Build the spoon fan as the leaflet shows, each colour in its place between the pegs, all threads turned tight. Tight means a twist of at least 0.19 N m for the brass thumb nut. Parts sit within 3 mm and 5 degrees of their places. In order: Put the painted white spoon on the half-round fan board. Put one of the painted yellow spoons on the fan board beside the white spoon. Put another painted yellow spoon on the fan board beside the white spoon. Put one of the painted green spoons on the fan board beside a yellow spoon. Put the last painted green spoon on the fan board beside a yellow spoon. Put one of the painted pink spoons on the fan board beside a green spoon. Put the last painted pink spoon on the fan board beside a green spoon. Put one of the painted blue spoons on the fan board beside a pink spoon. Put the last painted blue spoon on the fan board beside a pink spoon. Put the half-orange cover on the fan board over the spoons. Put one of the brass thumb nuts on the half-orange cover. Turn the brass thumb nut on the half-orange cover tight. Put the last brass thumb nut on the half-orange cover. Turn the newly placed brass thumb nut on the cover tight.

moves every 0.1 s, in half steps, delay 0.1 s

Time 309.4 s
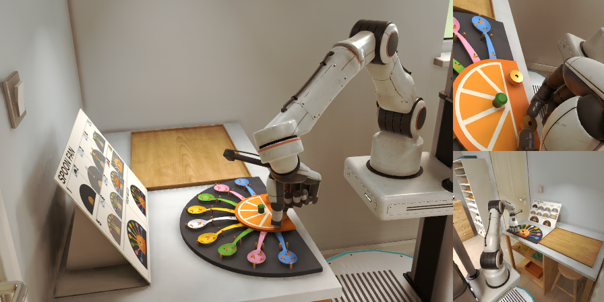C523 R536646491499600501547500588007t523545654i526586656m509562598r486557587l471557579e590548532

R501500504498512498500i500495498m500500496r499501496l500500497
Rm500500496r499501496l500501497
Rm500501496r499501497l500501497
hold
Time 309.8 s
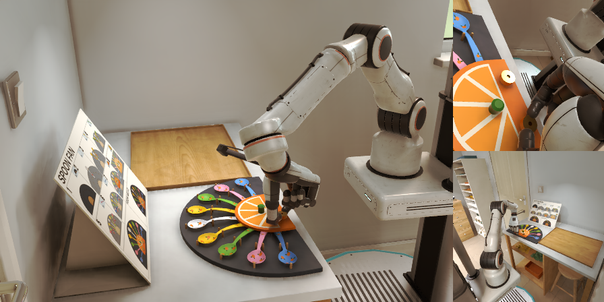C523 R536646491500600500559500581007t523545654i525585656m509562593r486558582l470557575e588549532

Rt501503499i500497499m500501500l500501500
Rt500501500i500499500m500499502r500500501l500499501
Rt500499500i500501500
Rt501498500i500502500
Rt501498500i500503500
Rt500498500i499503500
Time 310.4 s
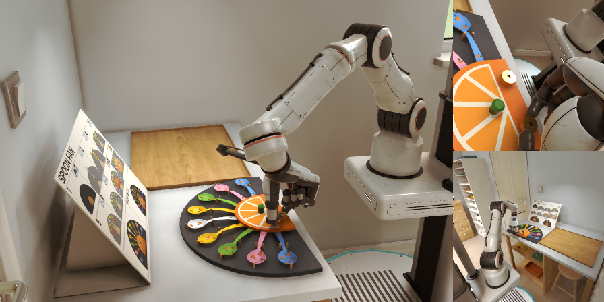C523 R536646491500600500559500581010t523543654i525587656m509562592r486558582l469557574e588549532

Rt500497500
Rt500498500i500503500m500500502r500499502l501500502
Rt501500500i500502500m500500507r500499503l501500504
Ri500502500m500500509r500501506l501499504
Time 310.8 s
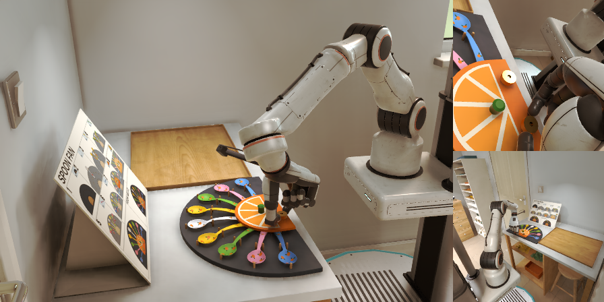C523 R536646491500600500559500581015t524540654i525591656m509561595r486558584l469557576e588549532

R502498502500496500500m500500508r500501506
R502496502500488500500m500500505r500500505l500500502
R502496502500466500500m500501503l500500502
R502498502500432500500m500501502r500500503l500500502
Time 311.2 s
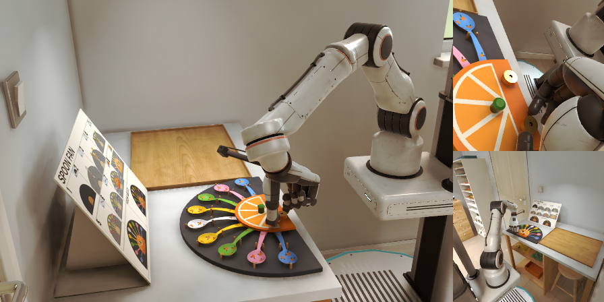C523 R536646491500600500553500585015t524541654i525592656m509561603r486558590l469556579e588548532

R500498502500410502500r500500503l501500502
R500496502500404502500r500499502l501500502
R500496502500422502500r500499501l501500502
R502496502502452502500l500500502
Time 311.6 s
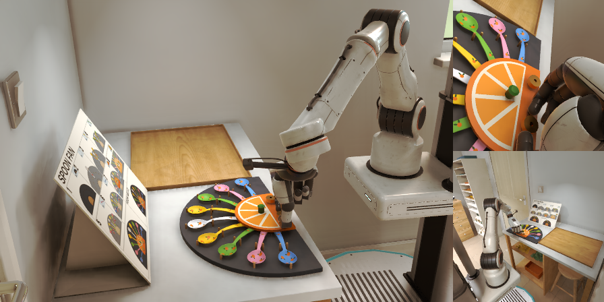C523 R536646491500600499491501600015t524541654i525592656m509562605r486557593l470556582e598541535

R502496502502478502500l500500502
Rm500500501
R500498502l501499501
R500498502500500500500
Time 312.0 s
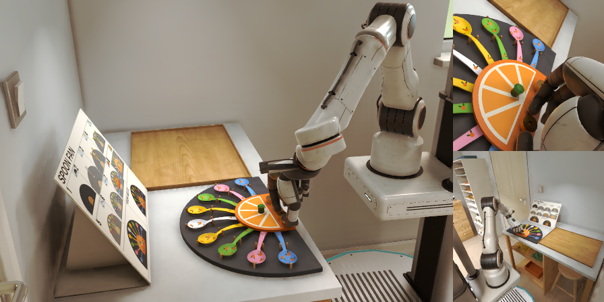C523 R536646492500600500475500597015t524541654i525592656m509562605r486557593l470556584e603537537

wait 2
R500502502
R501506504
R501508506
R500498502i499500501
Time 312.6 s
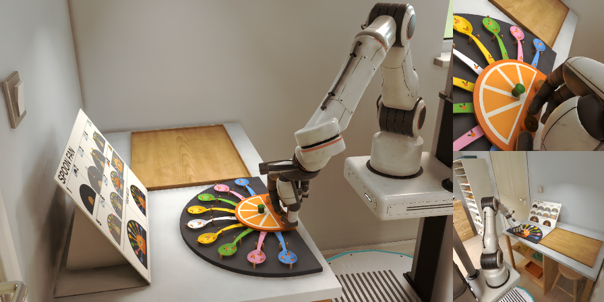C523 R535647492500600500475500597015t524541654i525592655m509562606r486557593l470555585e602537537

Ri499501502
R502498502
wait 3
R502498502i500501501
R502496502t500503500i500498500
Rt500505500i500495500
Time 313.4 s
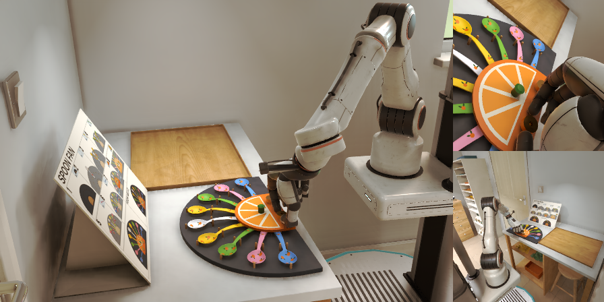C523 R536646492500600500475500597015t524541654i524592657m509562606r486557593l470555585e602537537

Ri501495500
Rt500498500i501495500
Ri501495500
Rt500501499i500497498
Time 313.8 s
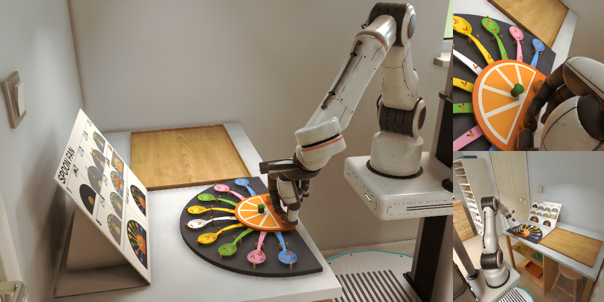C523 R536646492500600500475500597010t524544655i525587657m509562606r486557593l470555585e603537537

Rt501509497i501493496m500500496r500501497l500501497
Rt501514495i502487493m500499495r500500496l501500496
Rt502515494i503486492m500500495r500500496l501501496
R500498502498506500500t502515494i503485492m500500495r500500496l501501496
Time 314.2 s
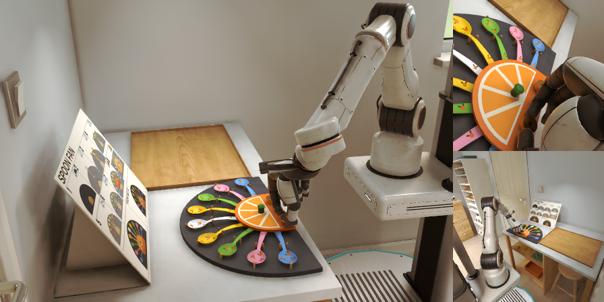C523 R536646492500600500475500597007t524545654i525585656m509562602r486557591l470556582e603537537

R500498502498512500500i503485493m500500496r500500496l501501496
R500496502500518500500m500500496r500501496l500501497
R502498502500522500500m500500496r500501496l500501497
R502498502500524500500t503515494m500500496r499501496l500501497
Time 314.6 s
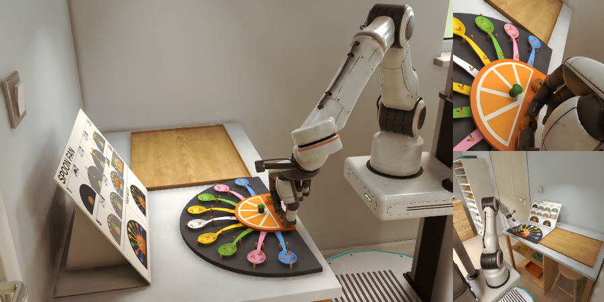C523 R536646492500600500483500599006t524546654i526585656m509562596r486557586l470557577e601538536

R502498502500526500500m500500496r499501496l500501497
R500498502500528500500
R500498502500528500500m500501497r500502498l500501498
R502498502500526500500
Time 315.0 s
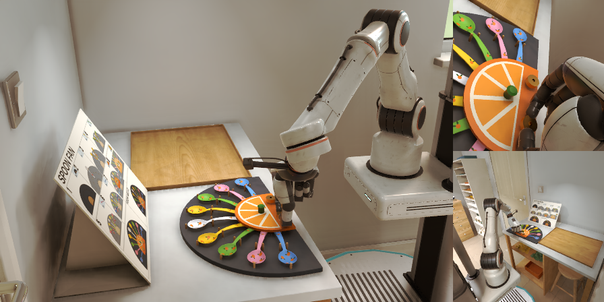C523 R536646491499600500503500600006t523546654i526585656m509562591r486558581l469559573e598541534

R502498502500526500500
R502500502498528500500m500501499r499502499
R502498502498528500500
R502498502500528498500
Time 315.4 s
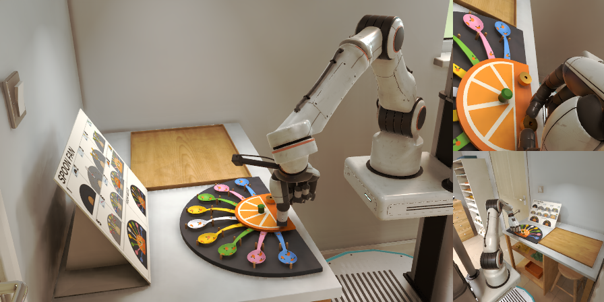C523 R536646491499600500523500597007t522546654i526585656m509563589r486560580l469559572e594544533

R502500502500528498500
R502498502500528500500
R502498502500526500500
R502498502500498500500t506516494
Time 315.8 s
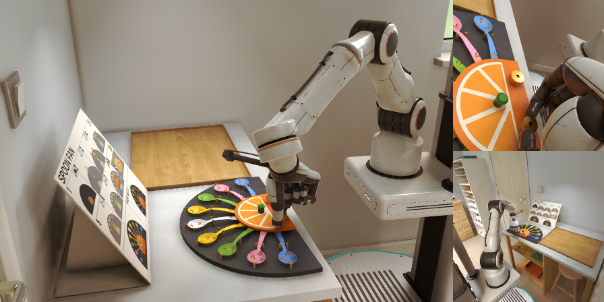C523 R536646491499600500542500591007t521546654i526584656m509564589r485561579l469559572e591547532

hold
hold
hold
hold
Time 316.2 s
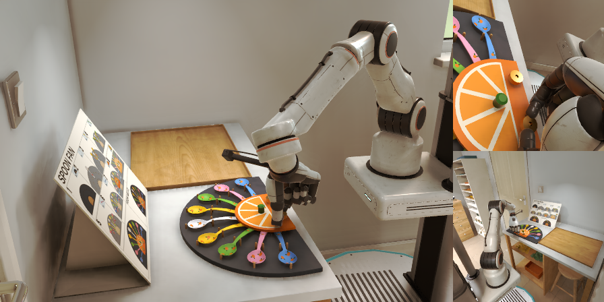C523 R536646491500600500541500591007t522546654i526584656m509564589r485561579l469559572e591547532

R502498502500512500500
R502498502500522500500
R502498502500524500500t507516493
R502498502498522500500
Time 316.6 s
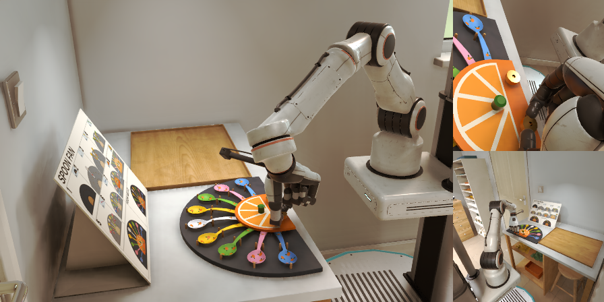C523 R536646491500600501550500587007t522546654i526584656m509564589r485561579l469559572e590548532

R502498502498516500500
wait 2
Rt505512495i501489495
Rt502504499i500496499
Rt500499500i500501500
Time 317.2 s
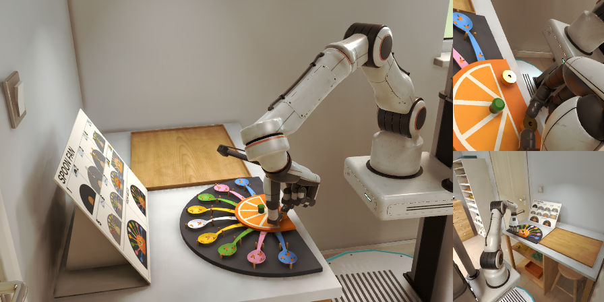C523 R536646491500600500557500582007t522545654i526585656m509564589r485561579l469559572e588549532

Rt500499500
Rt501499500i500502500
Rt501498500i500502500
Rt501495501i499506500m500499503r500499502l500499502
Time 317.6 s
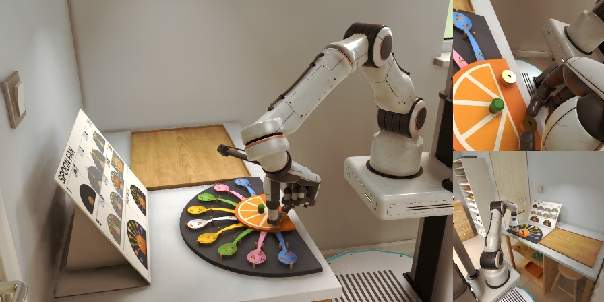C523 R536646491500600500557500582011t521543654i526587657m509564589r485561579l469559572e588549532

Rt502495501i499506500m500499508r500500505
R500498502t502499500i499503500m500497510r500499506l501497507
Rm500499510r501495506l501499504
Rt501502500i499500500m500500508r501496506l501498507
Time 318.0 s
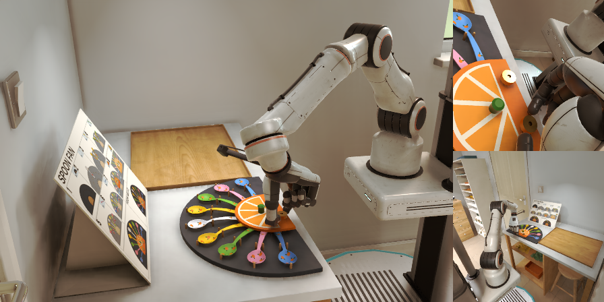C523 R536646491500600500557500582016t524539655i525593657m509561598r486560585l469557577e588549532

Ri499500500r500499507l501499506
Rl501499505
Rm499500501r500500503
Rr500500501
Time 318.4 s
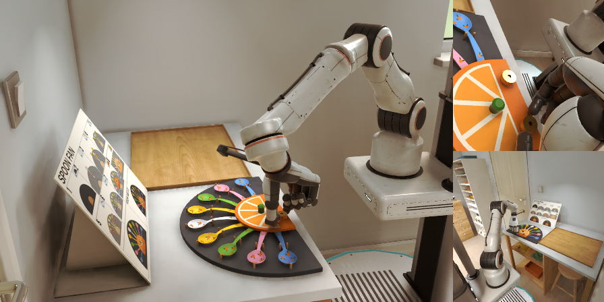C523 R536646491500600500557500582015t524541655i524593657m509561605r486557593l470555584e588549532

Rt500498500i500502500
R502496502
R502494502
R500490502
R500486502
R502480502
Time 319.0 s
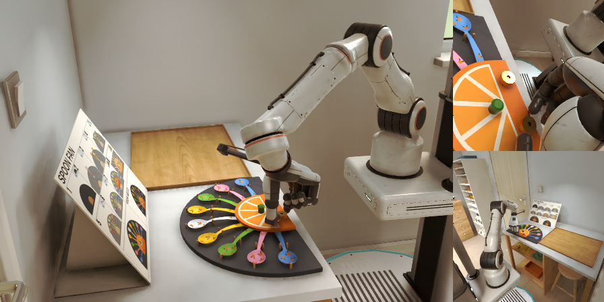C523 R536645491500600500557500582018t524539655i524595657m508561605r486557594l470555584e588548532

R502468502t500498500i500502500
R499448506500502500500t499493501i499507501
R494430515t496488510i497512511
R482420533502504500500t496487517i497515521
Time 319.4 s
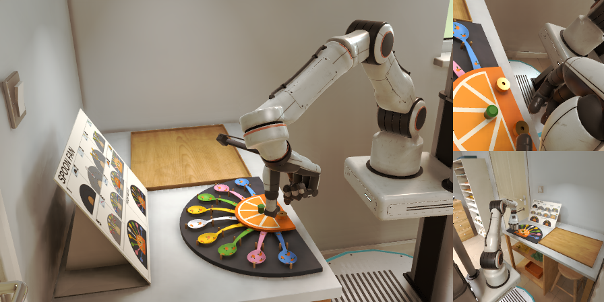C523 R535638491500600500558500582022t524536655i524598657m508561605r486557594l470555584e589547534

R470418550502506500500t499486517i499512516
R460422566502506500500t502485510i500514507
R457434574502506500500t501482504i500516501
R452454583502506500500t502483501i500518500
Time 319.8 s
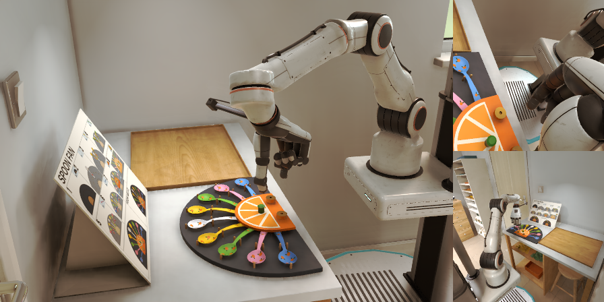C523 R529620500499600500560501580052t522516675i521617678m508561605r486557594l470555584e589542540

R447470590502506500500t503482500i500514500
R444486594502506500500t499484500i500515499
R444496594502504500500t498486499i501513499
R444500594502504500500t498492499i501508499
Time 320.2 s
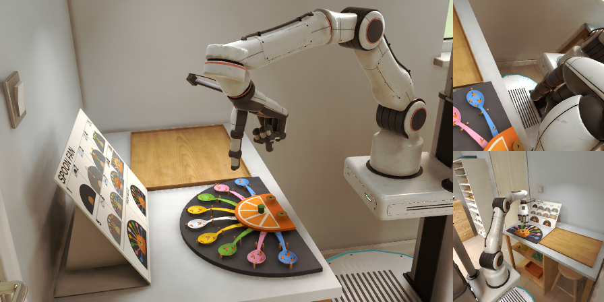C523 R517613519500600499564501577087t523492677i521640678m508561605r486557594l470555584e586541548

R444500594502506500500i500503499
R444498594502506502500
R445498592502506502500
R447498588
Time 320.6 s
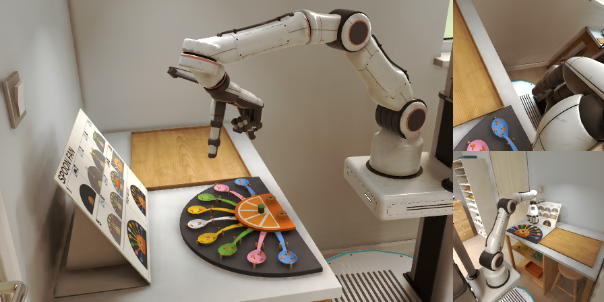C523 R505613538501600499567500575099t522485675i521648676m508561605r486557594l470555584e579543554

R454500579502504502500
R464498563
R474496546502502502500
R487498524
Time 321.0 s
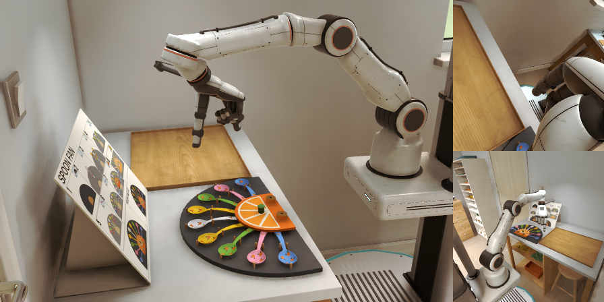C523 R494614555501600500569500572099t522484675i521648676m508561605r486557594l470555584e572547560

hold
R500498500500500502500
hold
R502498502
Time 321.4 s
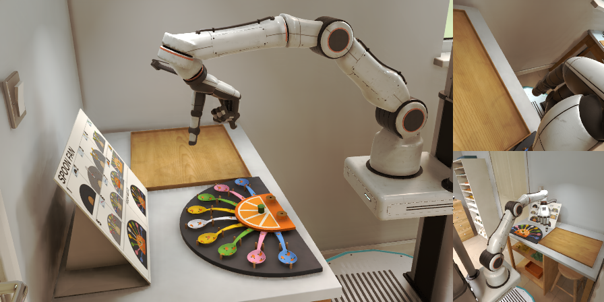C523 R492614558500600500569500572099t522484675i521648676m508561605r486557594l470555584e571548561

hold
hold
hold
hold
